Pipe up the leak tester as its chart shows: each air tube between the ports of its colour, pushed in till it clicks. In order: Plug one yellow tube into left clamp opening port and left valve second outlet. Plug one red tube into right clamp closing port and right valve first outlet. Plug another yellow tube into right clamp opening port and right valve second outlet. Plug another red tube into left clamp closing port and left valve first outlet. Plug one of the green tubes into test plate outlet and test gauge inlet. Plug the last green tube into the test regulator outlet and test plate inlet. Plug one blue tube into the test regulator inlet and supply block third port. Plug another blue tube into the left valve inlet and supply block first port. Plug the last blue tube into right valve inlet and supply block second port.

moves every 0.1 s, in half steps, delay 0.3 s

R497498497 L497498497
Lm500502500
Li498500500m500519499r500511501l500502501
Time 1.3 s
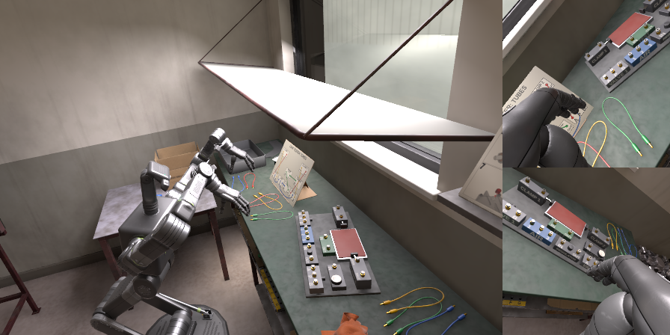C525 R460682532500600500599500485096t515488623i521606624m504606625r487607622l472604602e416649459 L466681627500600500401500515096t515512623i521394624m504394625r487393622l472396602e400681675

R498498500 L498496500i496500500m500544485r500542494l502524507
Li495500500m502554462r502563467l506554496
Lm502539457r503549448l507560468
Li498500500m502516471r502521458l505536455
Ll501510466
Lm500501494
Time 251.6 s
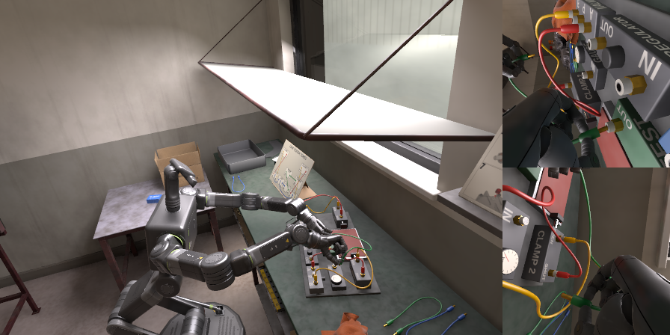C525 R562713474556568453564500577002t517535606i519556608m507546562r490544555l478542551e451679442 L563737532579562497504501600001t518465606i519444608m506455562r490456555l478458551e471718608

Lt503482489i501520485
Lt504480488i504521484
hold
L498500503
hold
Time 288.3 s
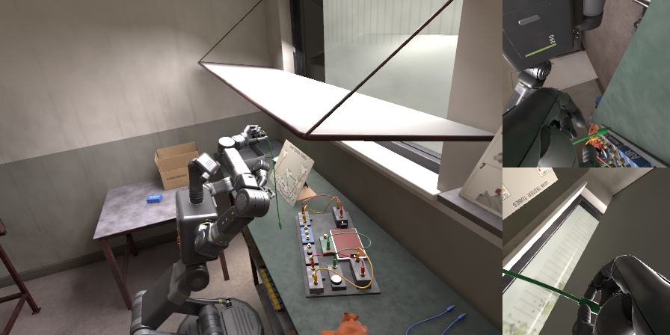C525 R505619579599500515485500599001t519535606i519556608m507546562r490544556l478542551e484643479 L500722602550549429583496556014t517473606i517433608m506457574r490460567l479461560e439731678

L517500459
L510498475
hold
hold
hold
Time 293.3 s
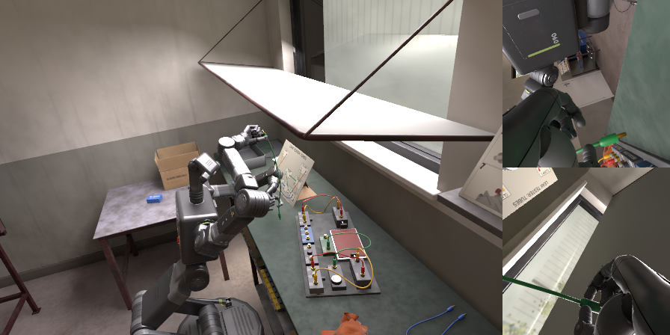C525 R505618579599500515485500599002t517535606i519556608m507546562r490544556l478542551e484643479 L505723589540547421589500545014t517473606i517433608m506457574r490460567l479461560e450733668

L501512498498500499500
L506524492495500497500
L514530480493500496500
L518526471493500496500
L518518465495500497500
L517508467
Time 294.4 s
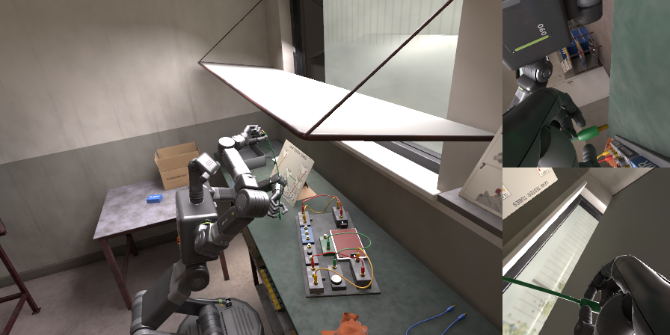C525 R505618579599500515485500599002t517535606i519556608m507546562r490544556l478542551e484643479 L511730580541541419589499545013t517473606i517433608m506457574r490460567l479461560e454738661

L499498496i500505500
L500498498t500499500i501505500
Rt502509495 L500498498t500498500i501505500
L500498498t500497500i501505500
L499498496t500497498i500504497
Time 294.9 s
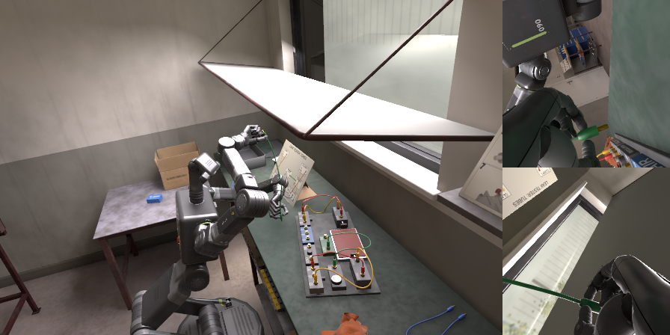C525 R505618579599500515485500599002t517535606i519556608m507546562r490544556l478542551e484643479 L512730578542541419589499545004t517468606i518440608m506457574r490460567l479461560e455738660

Lt501489493i502511492m500500497r500500497l500499498
L500498498t503481488i504517487l501500497
Lt503478487i504520487m501500497r501500497l501499497
Li504519488m501500497r500500497l501499498
Lm500500497r500500497l501500498
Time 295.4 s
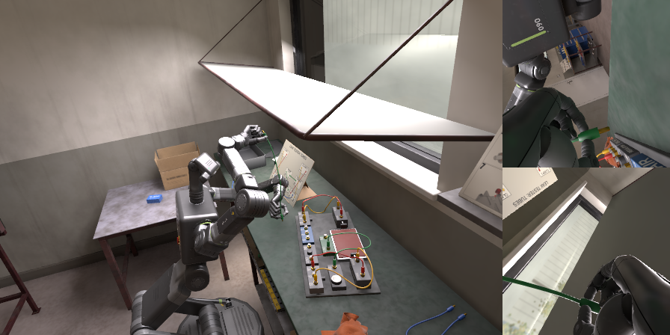C525 R505618579599500515485500599002t518535606i519556608m507546562r490544556l478542551e484643479 L512730578542541419589499545000t517466605i519444607m506457573r490460565l478461558e455738660

Li504519487m500500497r500500497l500500498
Lm500500497r500500497l500500498
R502502500499500502500 L494490499
R512512499496502507500 L489476498m500500497r500499497l500499498e502488510
R527524500494506516500 L481456498503500503500e507476513
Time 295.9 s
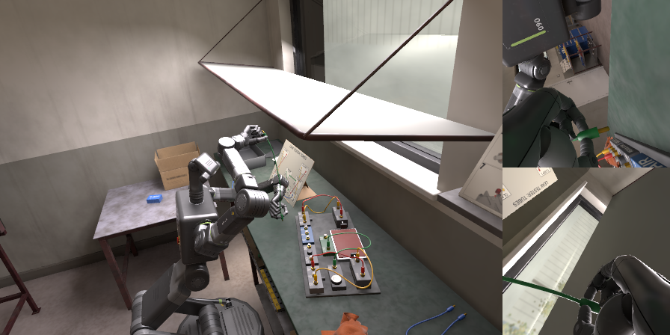C525 R505618579599500515485500599002t518535606i519556608m507546562r490544556l478542551e484643479 L512730578542541419589499545000t517465605i519444607m506457568r490460561l479460555e455738660

R537534499492508525500 L475440498508500508500e513462511
R545540499487510532500 L471416499513500513500m500499498r500499499l500499499e523442509
R551546500485512541500 L467398500519498520500e532422505
R558552500487514546500 L472382503522496523500e541402498
R560554502488514550500 L481370505527494524500m500499499r499499499l500500499e543384490
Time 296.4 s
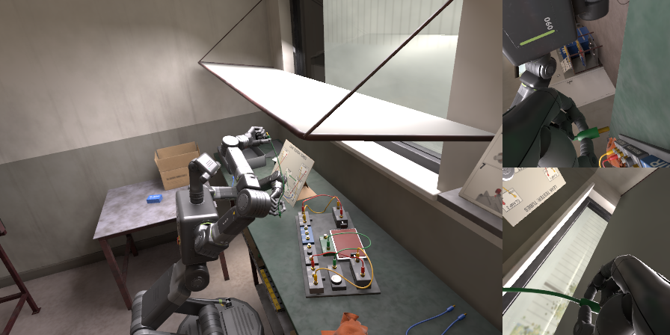C525 R511625579599513511489503599002t518535606i519556608m507546562r490544556l478542551e486644481 L509721578540546421589501546000t517465605i519444607m507457564r490459557l478459552e458730662

R560556502488514554500t501512494i502489494 L491362506526488522500e537374485
R557554505491514556500t501510495i502491495 L497362503525480517500e526372481
R551556506495514555500t501512494i502489494 L491364498520470507500e509380487
R544556510499514554500t502514492i503487492 L479366491514462497500e491388498
R548558505503514555500t501510495i502491495 L467368483505454486500e476398510
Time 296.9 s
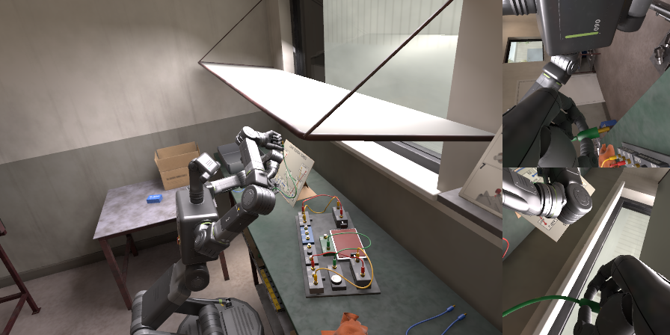C525 R524638579587549498496511599001t518535606i519556608m507546562r490544556l478542551e490645488 L504695579534566433586507550000t517465605i519444607m507455562r490458556l478458551e465708661

R565556495509514553500 L460376481499450480500e466406514
R580554481514514550500 L459384477494450475500e461416516
R586548473518510541500i502490494 L463392476489452472500e458422512
R575548478518508531500t502513493i502488493 L466398477485456471500e455428511
R551550492512506518500t502515491i501486491 L469408483485462471500
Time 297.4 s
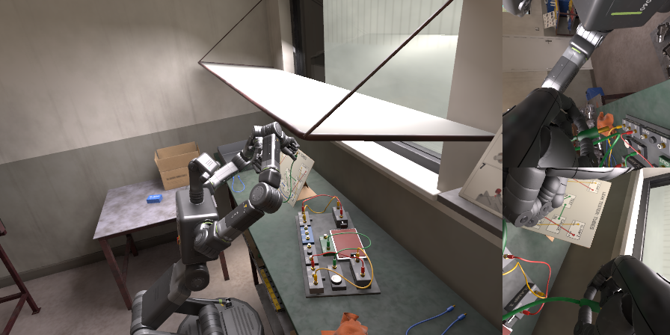C525 R539656579550586490503510599002t517535606i519556608m507546562r490544556l478542551e498653498 L499660577558569457561498579000t517465605i519444607m507455562r490458556l478458551e461676661

R524544506506504509500t503517490i502485490 L476418487486468475500
R508534515t503513493i502488493r500500499 L482428492487474479500
R499520513t501507497i501494497 L488444495490482484500
Rt499500500i501500500r500500501 L491458496493488487500
Rt499499500i500501500r500500501 L496474499496492493500
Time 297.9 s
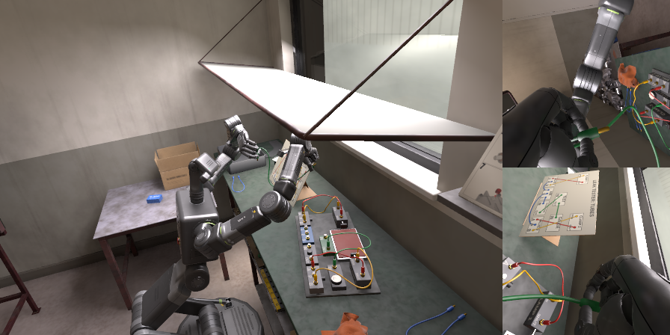C525 R552668577531595497508500600001t517535606i519556608m507546562r490544556l478542551e504662498 L493636573584549475530498595000t517465605i519444607m507455562r490458556l478458551e452661662

Rt500498500i500501500 L498486499
R498496499t500497500i499501499
R498494500t500493501i499508500m500499505r500498503l500499501 L498498499500500498500
Rt500490502i498513500m500498507r500499504l501498505
R498494500t500493501m500498507r500498506l500499504
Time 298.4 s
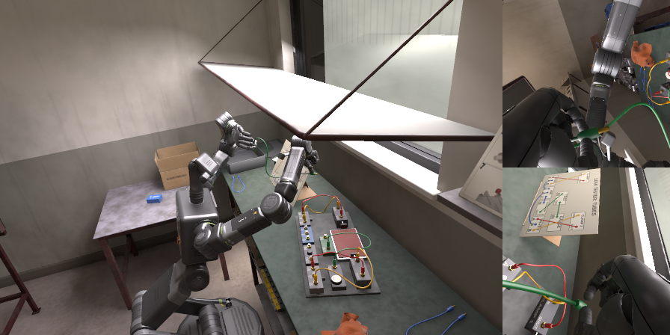C525 R552670578532595497508500600004t517533606i519558608m507546562r490543556l478542551e504663498 L492628573589541480522500598000t517465605i519444607m507455562r490458556l478458551e450657661

R500496498t500497499m500500506r500500504l500499503
R504498499m500500505r500500502l501498503
R515498501r500500502
R527496502l501499502
R539504491500496500500r500500502
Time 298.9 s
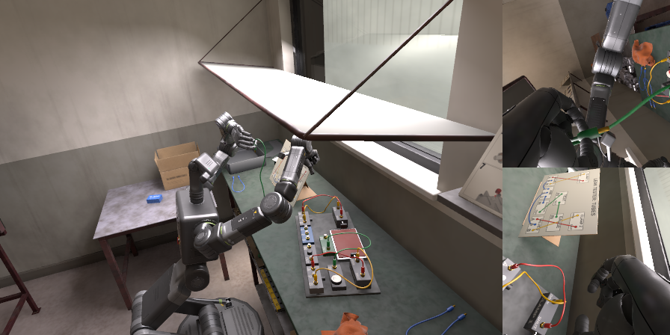C525 R553670578532595497508500600019t517524607i517571608m507544572r490541563l478540555e504663499 L492628573589541480522500598000t517465605i519444607m507455562r490458556l478458551e449658662

R546522477500490498500r500499501l500501501
R529548458499478496500r500499501
R494574442501462494500r500499501l500501501e518560422
R461588433502448491500e510570390
R444588431504442491500l500500501e503578392
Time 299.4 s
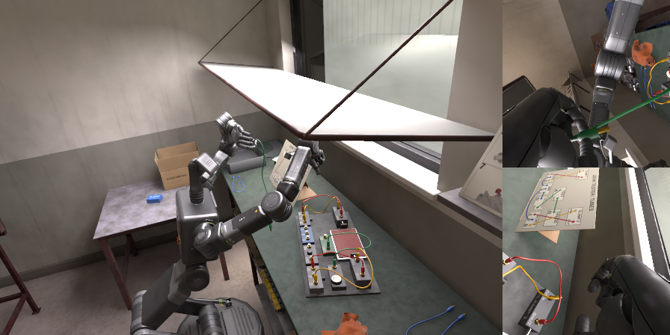C525 R560671577532595498505500600019t517524606i517571608m506544574r490541565l479538558e505664502 L492628573589541480522500598000t517465605i519444607m507455562r490458556l478458551e450658662

R435580437508440490500e495582402
R431574443511440487500e489580412
R425560446515442486500e477572413
R418540450519444483500e470560421
R408524450522448482500t500501500i500499500e459556417
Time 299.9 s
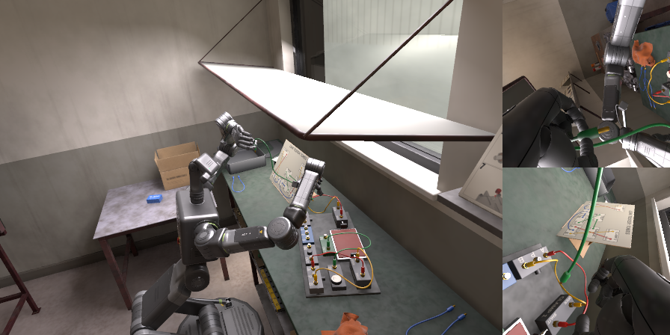C525 R551693561537591518460499591019t517524606i517571608m506544574r490540566l479539559e506685474 L492628573589541480522500598000t517465605i519444607m507455562r490458556l478458551e449658662

R397518449528450479500t501506499i501494498m500500499r500500499l500500499e448554414
R388518445531454476500t500502500i500498500m499500500r499500500l501500500e429552404
R381522442535460475500t500504499i500496499r500500499e407544397
R383524452535466475500t501510497i502490496m500500498r500501498l500501498
R394524470531474476500t500498500i500499500m500500501r500500501l500500501
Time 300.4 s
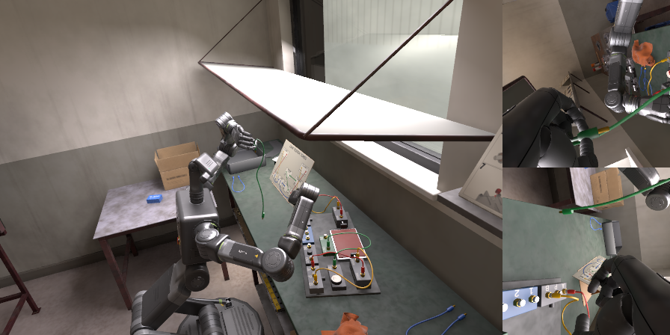C525 R530702549537578551423495564014t517527606i518567607m506544574r490540566l479539559e494699452 L493628573589541480522500598000t517465605i519444607m507455562r490458556l478458551e450658662

R422520502526480481500t500496502i499503502r500500501l500500501
R460514537521486485500
R490508552514490490500
R505502546509494494500
R507500529505496497500
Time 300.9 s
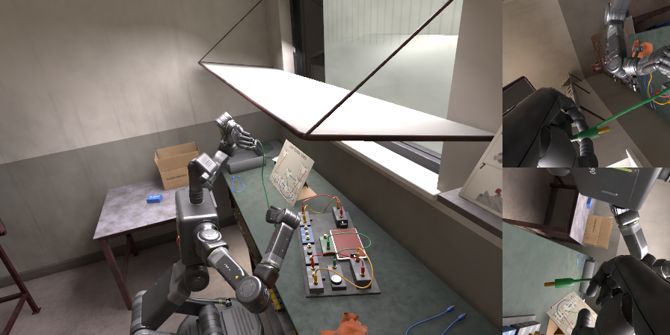C525 R507706542536555575410498545011t517528605i518565607m506543574r490540566l479539559e476704436 L492628572589541480522500598000t517465605i519444607m507455562r490458556l478458551e450658662

R501498512503498497500
hold
hold
hold
hold
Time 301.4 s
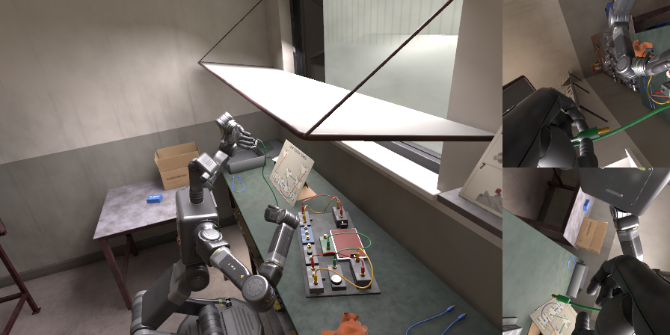C525 R507707551535547581408500539014t517527607i517567608m506543575r490540566l479539560e481707440 L493628573589541480522500598000t517465605i519444607m507455562r490458556l478458551e450658662

hold
R499498502 L497498505
hold
R497498503 L497498505
R497498503
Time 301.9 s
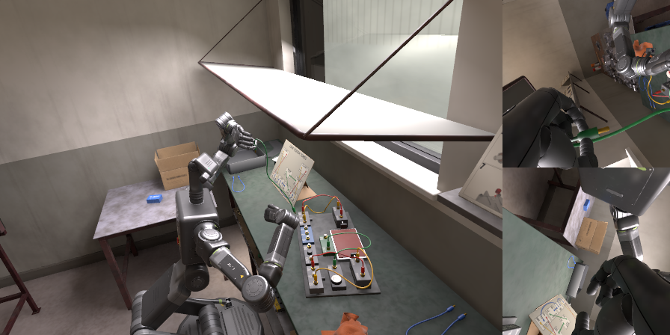C525 R507707551535547581408500540014t517527607i517567608m506543575r490540566l479539560e481707440 L493628573589541480522500598000t517465605i519444607m507455562r490458556l478458551e450658662

hold
hold
hold
hold
hold
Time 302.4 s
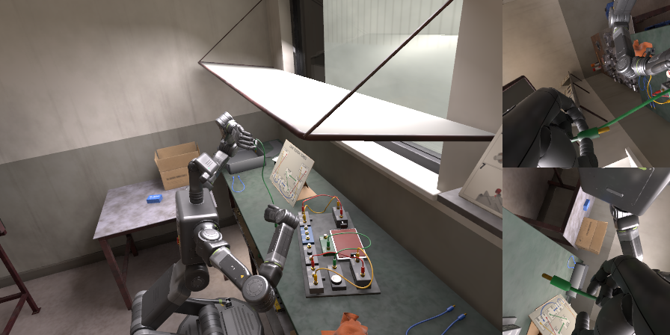C525 R507707551535547581408500540014t517527607i517567608m506543575r490540566l479539560e481707440 L493628573589541480522500598000t517465605i519444607m507455562r490458556l478458551e450658662

hold
hold
hold
hold
hold
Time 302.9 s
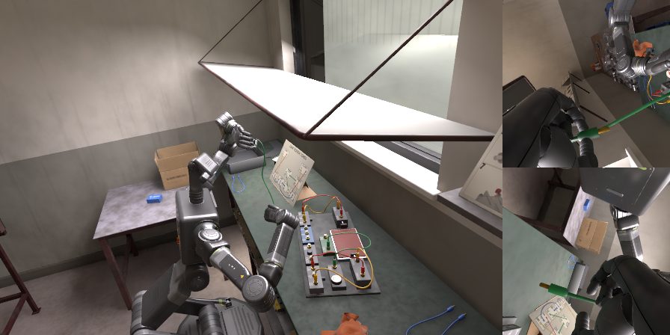C525 R507707551535547581408500540014t517527607i517567608m506543575r490540566l479539560e481707440 L493628573589541480522500598000t517465605i519444607m507455562r490458556l478458551e450658662

hold
hold
hold
hold
hold
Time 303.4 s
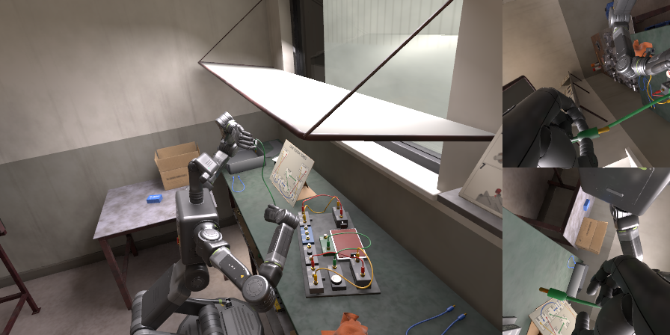C525 R507707551535547581408500540014t517527607i517567608m506543575r490540566l479539560e481707440 L493628573589541480522500598000t517465605i519444607m507455562r490458556l478458551e450658662

hold
hold
hold
hold
hold
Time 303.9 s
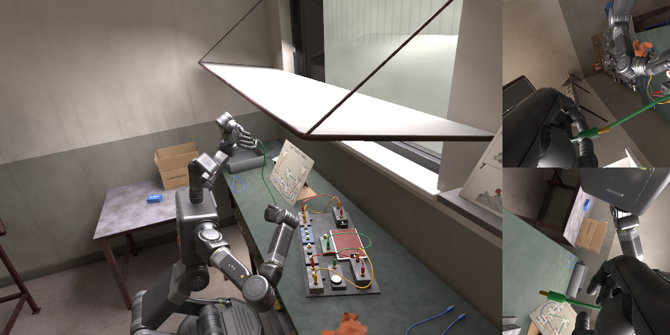C525 R507707551535547581408500540014t517527607i517567608m506543575r490540566l479539560e481707440 L493628573589541480522500598000t517465605i519444607m507455562r490458556l478458551e450658662

hold
hold
hold
hold
hold
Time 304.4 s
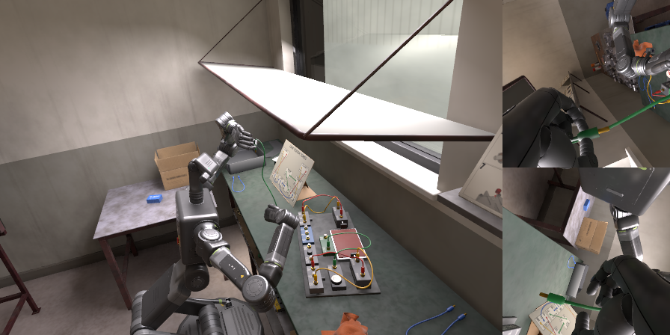C525 R507707551535547581408500540014t517527607i517567608m506543575r490540566l479539560e481707440 L493628573589541480522500598000t517465605i519444607m507455562r490458556l478458551e450658662

hold
hold
hold
hold
hold
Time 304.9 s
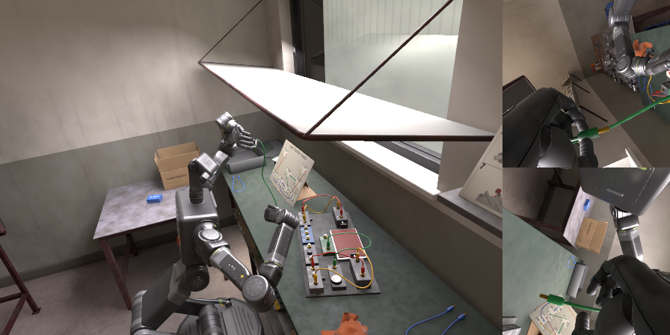C525 R507707551535547581408500540014t517527607i517567608m506543575r490540566l479539560e481707440 L493628573589541480522500598000t517465605i519444607m507455562r490458556l478458551e450658662

hold
hold
hold
hold
hold
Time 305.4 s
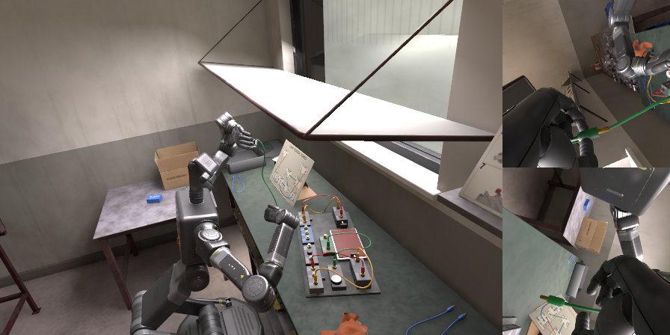C525 R507707551535547581408500540014t517527607i517567608m506543575r490540566l479539560e481707440 L493628573589541480522500598000t517465605i519444607m507455562r490458556l478458551e450658662

hold
hold
hold
hold
hold
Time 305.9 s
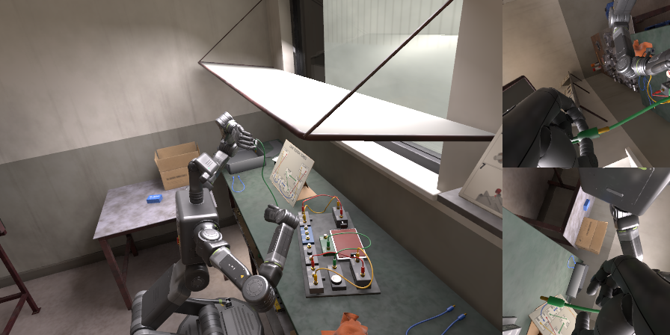C525 R507707551535547581408500540014t517527607i517567608m506543575r490540566l479539560e481707440 L493628573589541480522500598000t517465605i519444607m507455562r490458556l478458551e450658662

hold
hold
hold
hold
hold
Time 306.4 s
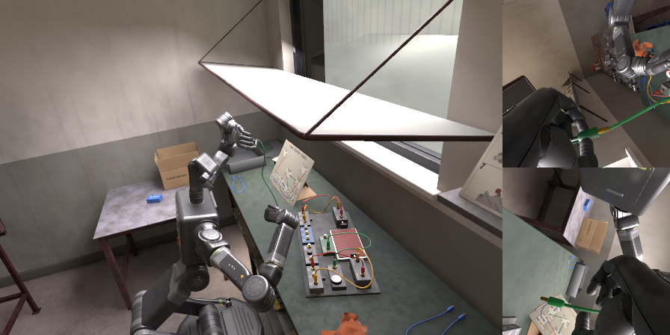C525 R507707551535547581408500540014t517527607i517567608m506543575r490540566l479539560e481707440 L493628573589541480522500598000t517465605i519444607m507455562r490458556l478458551e450658662

hold
hold
hold
R498510511500500498500
R499524521499500496500
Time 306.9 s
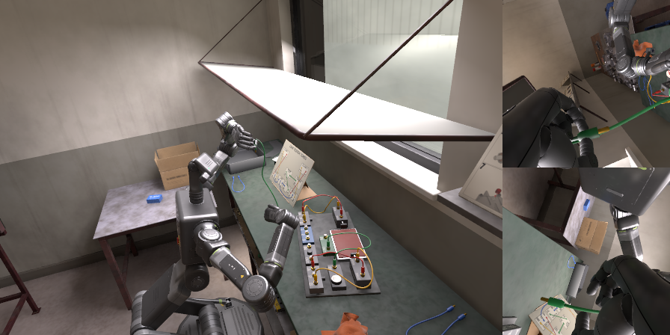C525 R507707551535547581408500540014t517527607i517567608m506543575r490540566l479539560e481707440 L493628573589541480522500598000t517465605i519444607m507455562r490458556l478458551e450658662

R500536533501500494500e513508509
R501538539500500492500
R505536546500500490500
R510530549
R512522549499500496500
R512512542
